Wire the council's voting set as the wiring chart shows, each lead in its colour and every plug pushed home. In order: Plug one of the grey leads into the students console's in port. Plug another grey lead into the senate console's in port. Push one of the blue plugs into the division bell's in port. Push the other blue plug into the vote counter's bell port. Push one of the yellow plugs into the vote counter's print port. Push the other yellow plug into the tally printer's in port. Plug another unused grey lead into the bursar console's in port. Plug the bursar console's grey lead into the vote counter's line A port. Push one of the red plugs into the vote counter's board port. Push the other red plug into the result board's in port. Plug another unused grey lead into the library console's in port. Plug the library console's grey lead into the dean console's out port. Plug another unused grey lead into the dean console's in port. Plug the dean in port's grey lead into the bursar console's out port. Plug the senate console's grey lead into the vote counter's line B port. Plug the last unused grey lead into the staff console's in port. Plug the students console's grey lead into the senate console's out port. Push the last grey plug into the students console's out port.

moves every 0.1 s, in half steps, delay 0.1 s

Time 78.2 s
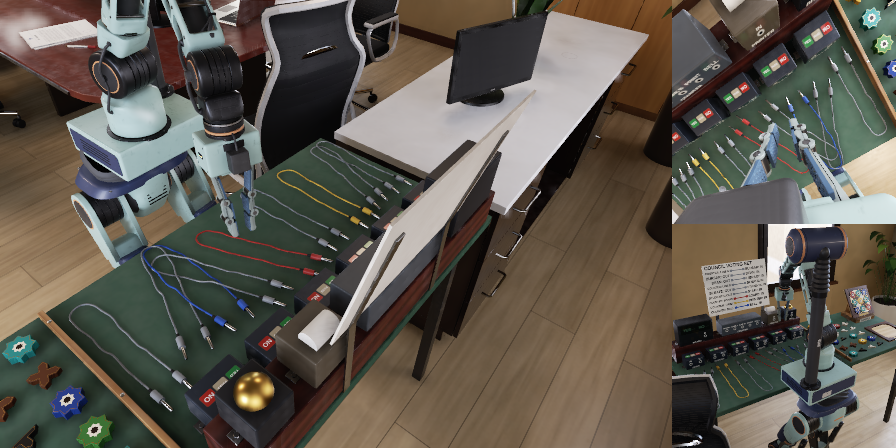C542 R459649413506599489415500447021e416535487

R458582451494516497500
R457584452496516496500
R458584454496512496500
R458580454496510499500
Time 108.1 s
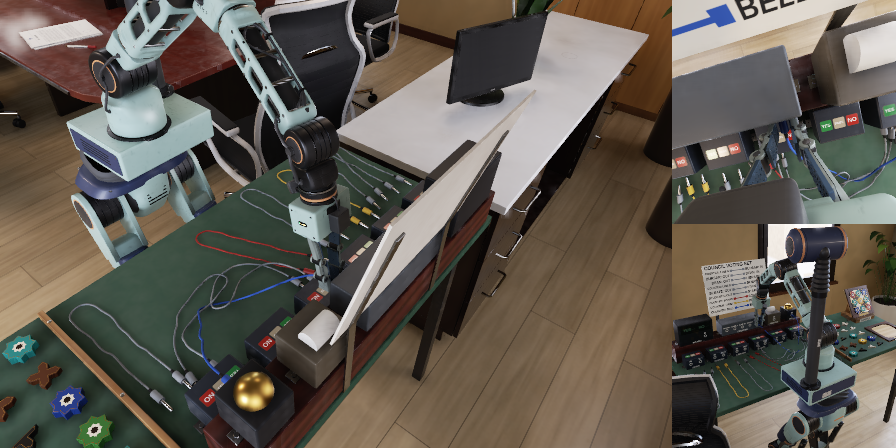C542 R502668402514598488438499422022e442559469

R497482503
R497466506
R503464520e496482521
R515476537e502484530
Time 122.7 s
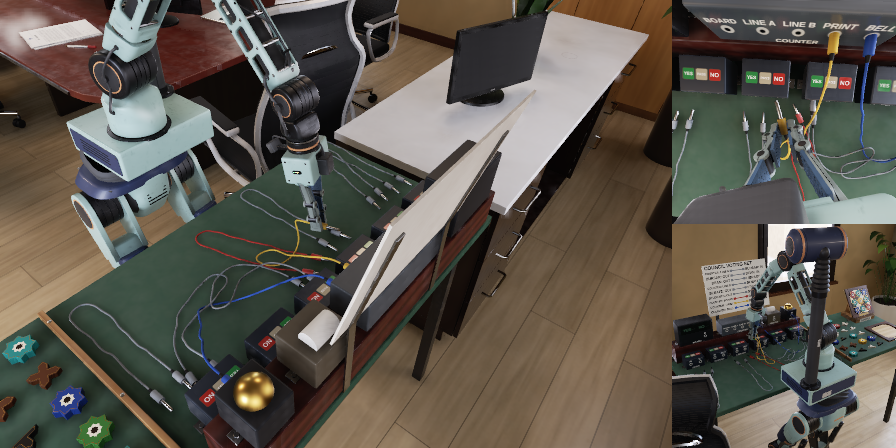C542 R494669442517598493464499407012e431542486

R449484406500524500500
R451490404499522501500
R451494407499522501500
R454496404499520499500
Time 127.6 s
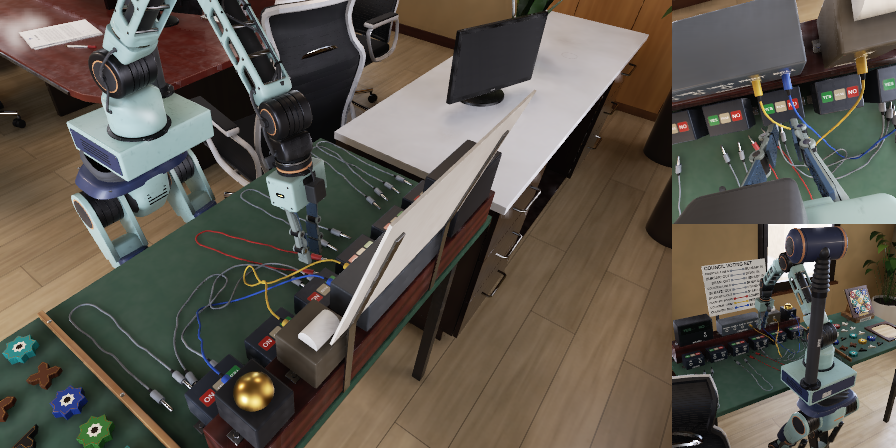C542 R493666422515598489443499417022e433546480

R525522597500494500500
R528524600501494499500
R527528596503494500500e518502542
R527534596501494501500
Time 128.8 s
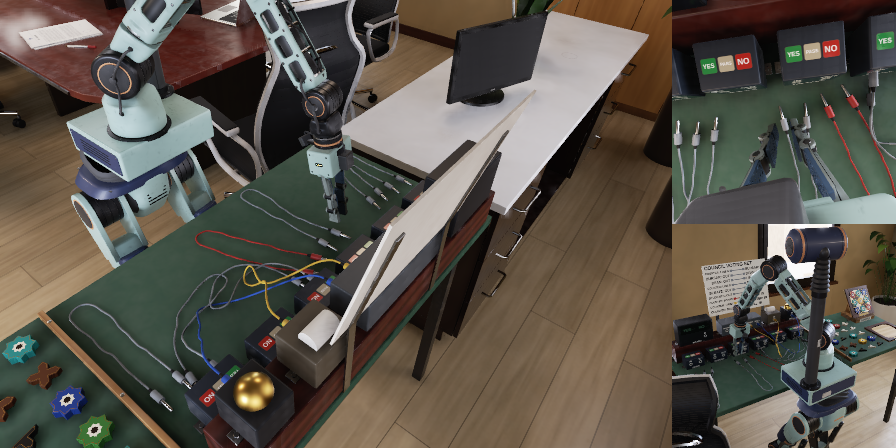C542 R508685470516598490449500414022e445550502

hold
hold
R494514503
R490528507501498501500
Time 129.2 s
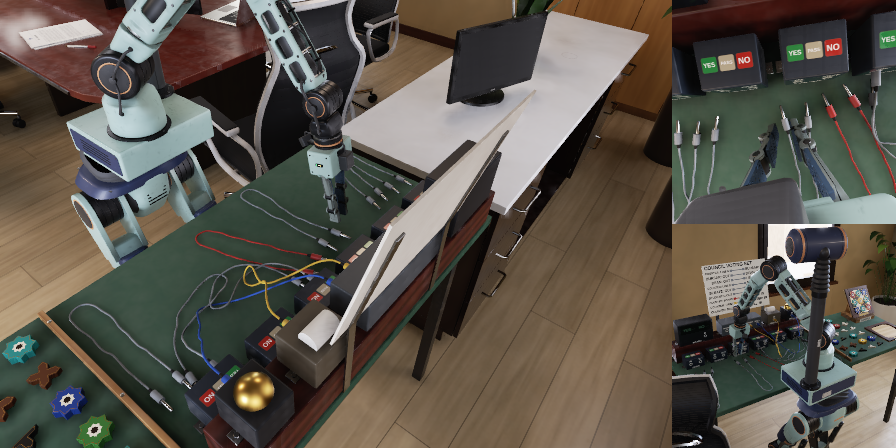C542 R508686470516598491450500414022e445550502

R490542507
R492548506
R494548503
R499542501
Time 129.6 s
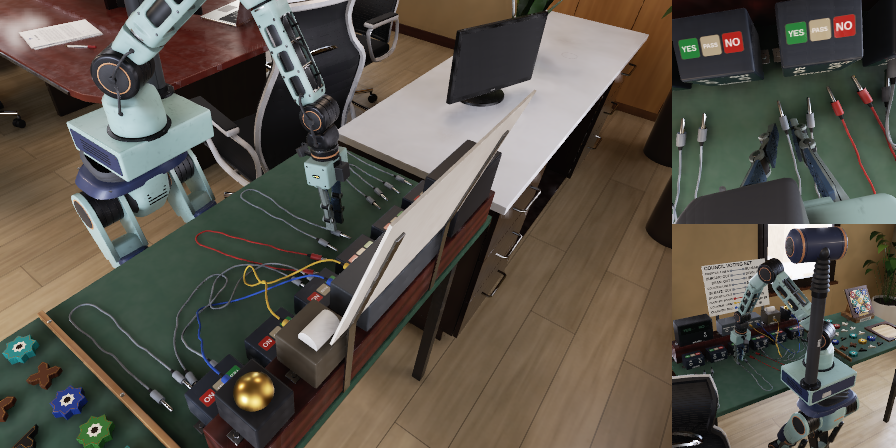C542 R505695471515598491450500413022e449554500

R500526500
R500512500
hold
hold
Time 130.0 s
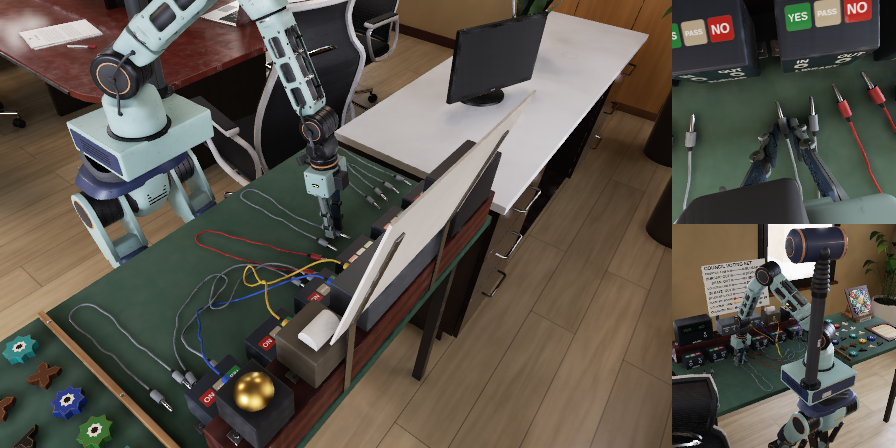C542 R505700472515598491450500413022e452558499

R501500499500500500477
hold
hold
hold
hold
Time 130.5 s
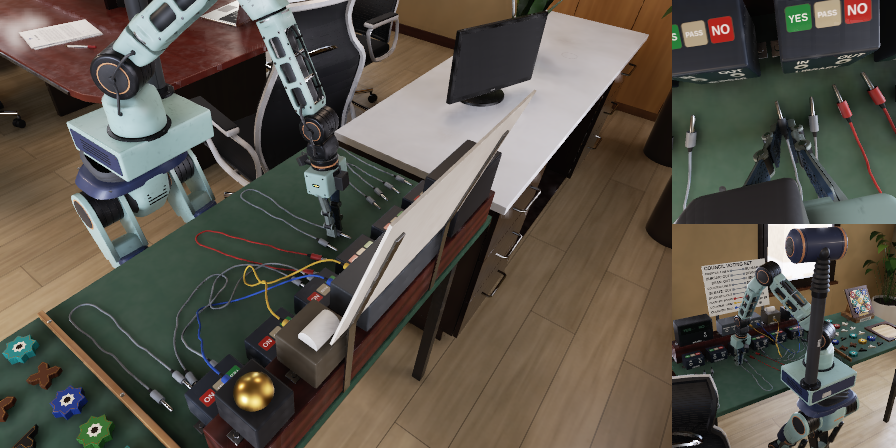C542 R506700471515598491450500413013e452558498

hold
hold
hold
R504476507500502500500
R512452520500506500500
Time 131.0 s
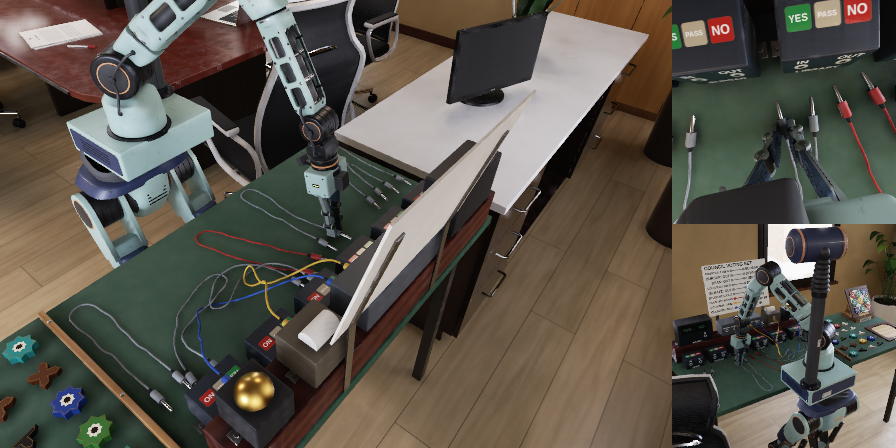C542 R506700471515598491450500413012e452558498

R525448541500510500500
R540460562499514501500
R553482574499516501500
R562504571500514500500
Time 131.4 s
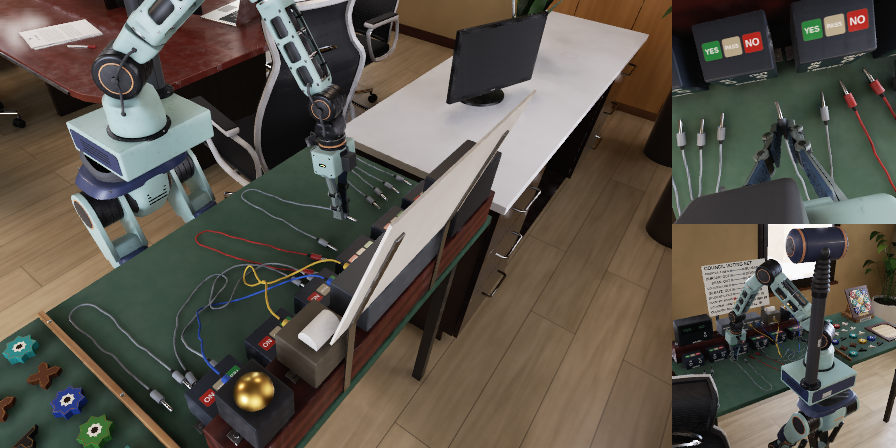C542 R511690480515598491444500417012e449554509

R559520546500508500500
R550524518500504500500
R538516498
R527504487
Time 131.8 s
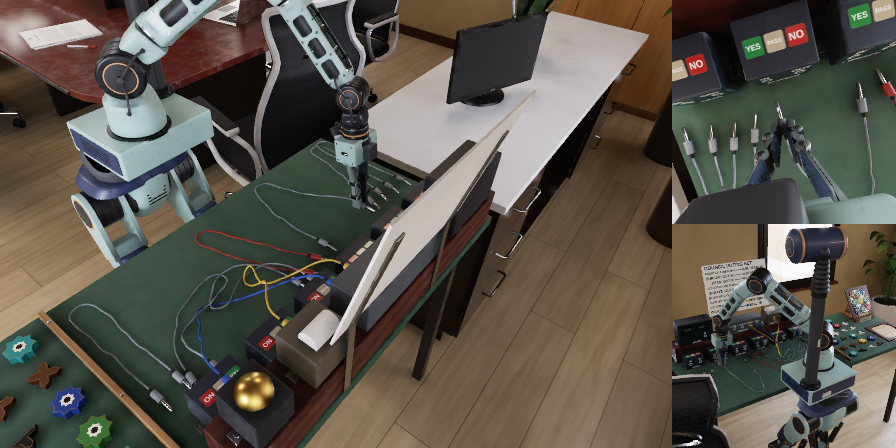C542 R524693491513599489438499422012e456562518

R515500487
R508500491
R503500497
hold
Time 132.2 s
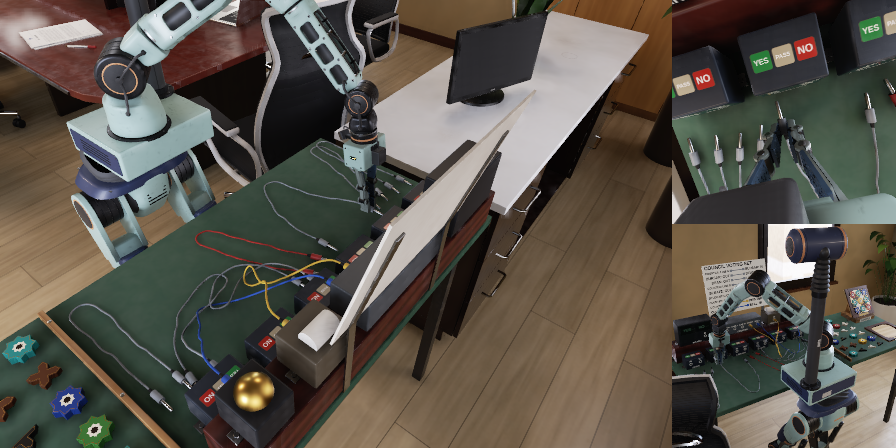C542 R528694488513599489438500422012e458565516

hold
R507500496
R513500490
R515502487
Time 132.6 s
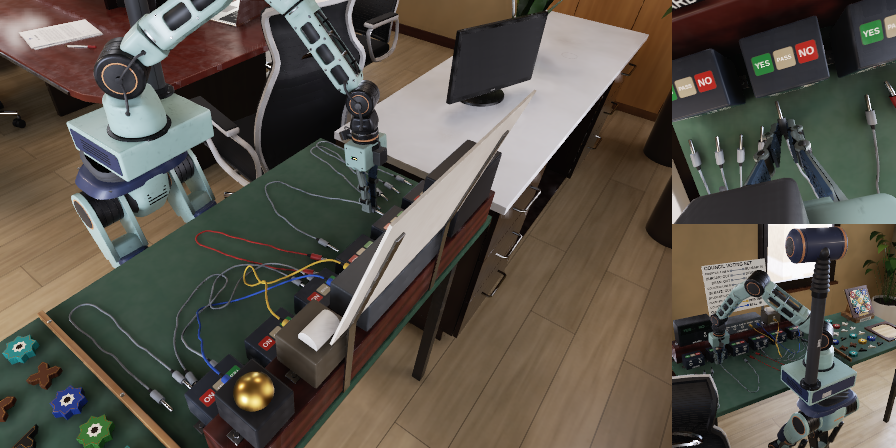C542 R529693487513599489438500422012e459566515

R520500486
R524498481500500497500
R531500477
R534500474
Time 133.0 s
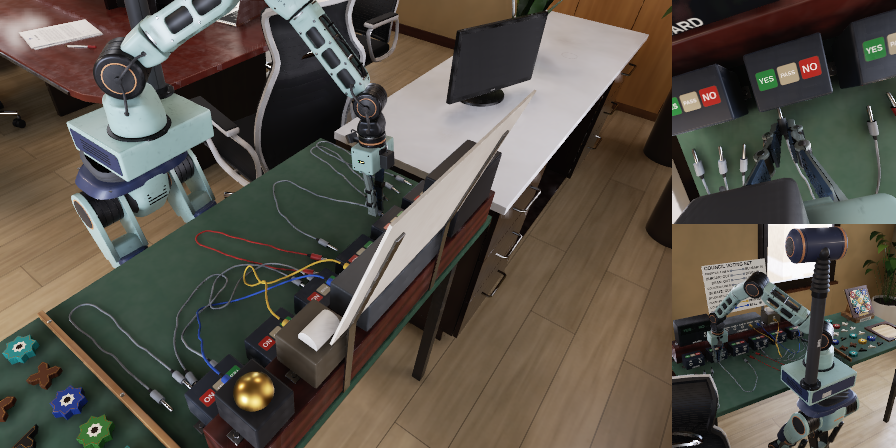C542 R533693484514599490438500422012e460567514

R536500471
R534500474499500496500
hold
R514500491
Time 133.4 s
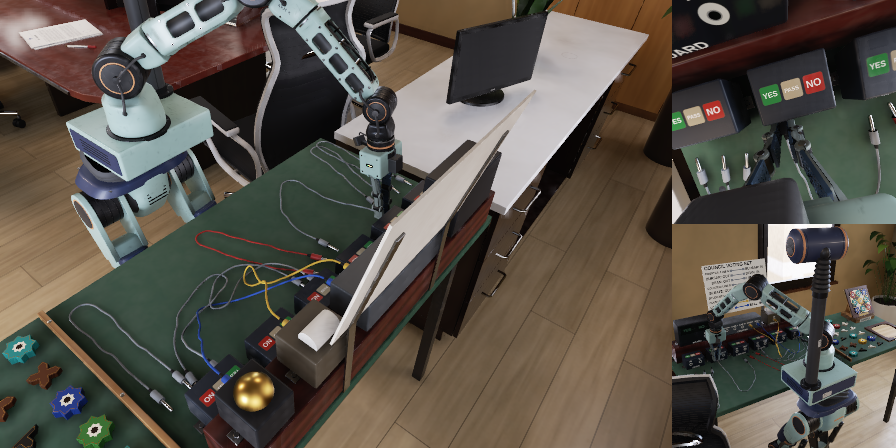C542 R536693481512599491438500422012e463571511

R507500496
R506500497
hold
hold
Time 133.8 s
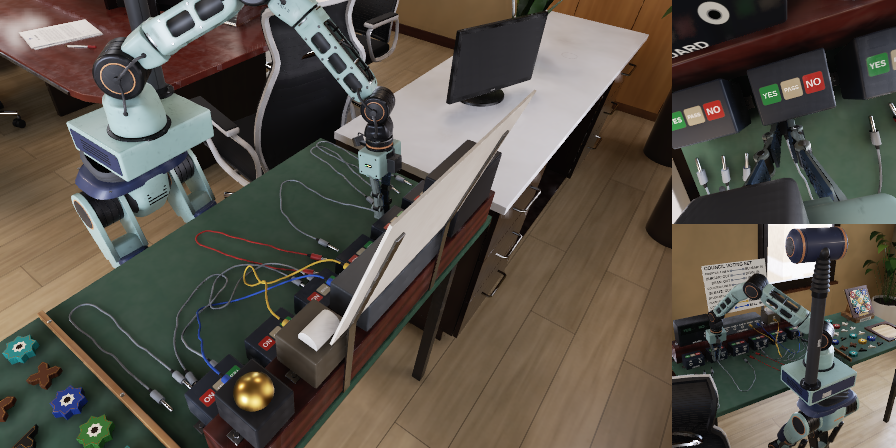C542 R536694482513599490438500422012e462570511

R501498499
R499498501499500499510
hold
hold
hold
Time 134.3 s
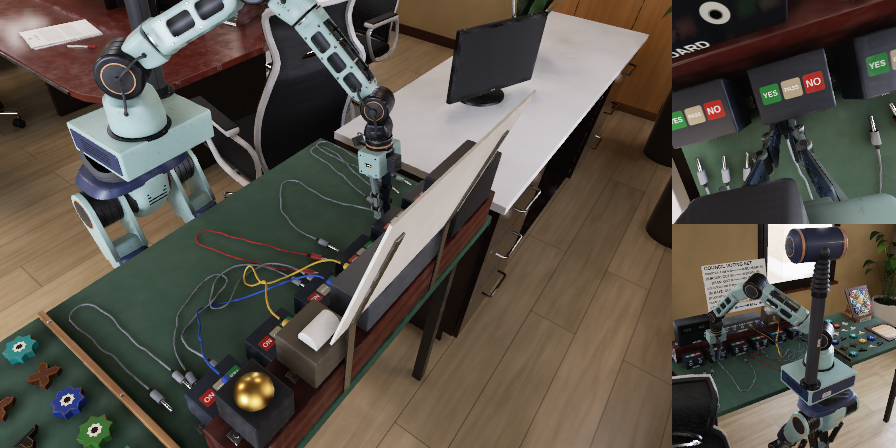C542 R536693482514599490438500422020e462570511

R499498501
R497482503
R490466502
R469466486
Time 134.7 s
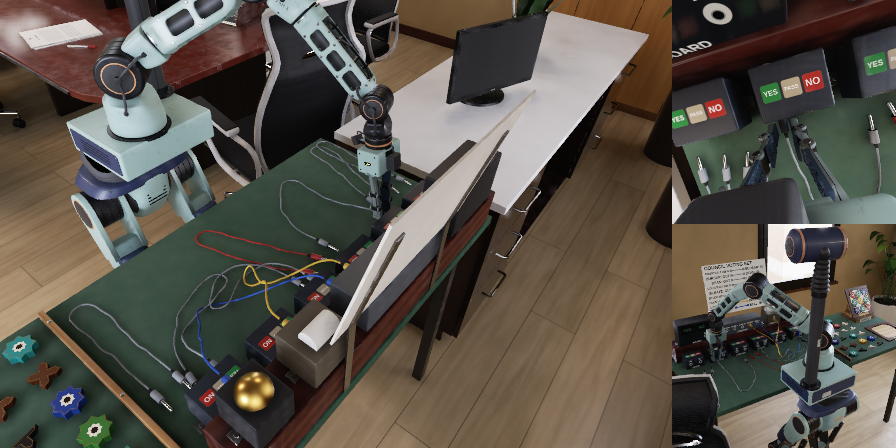C542 R536692482514598489438500422022e461569512

R447474468
R427482454
R414486447500500500500
R414490447e461456474
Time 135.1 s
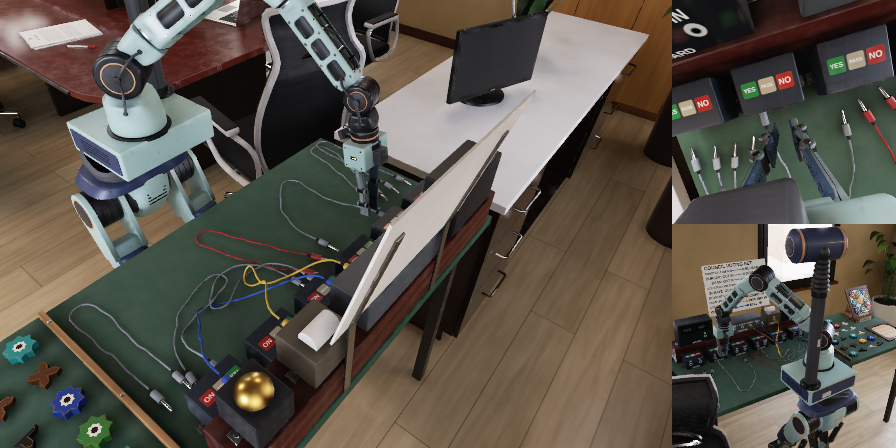C542 R525686476514598489438500422022e454559509

R416494449
R424500454
R440504464
R456506474
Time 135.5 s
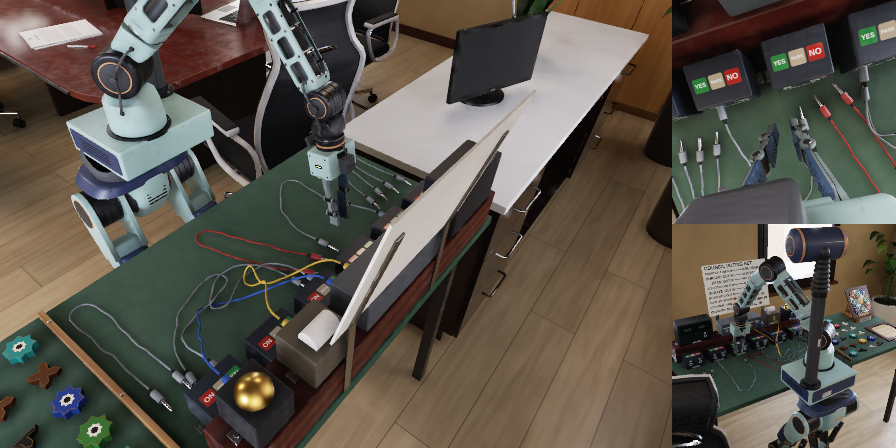C542 R506685465515598489438501422022e446551502

R471506483
R487502493
hold
hold
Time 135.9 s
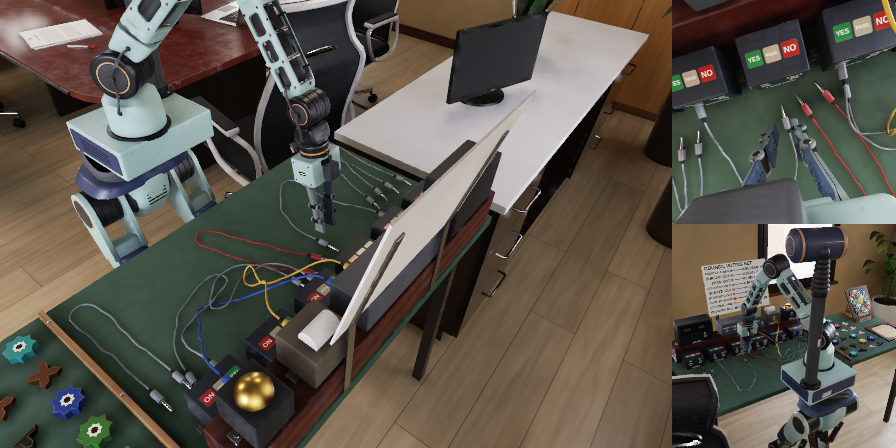C542 R499685461514598489438501422022e443549498

hold
R494514500500498500500
R492530503500496500500
R490542504500496500500
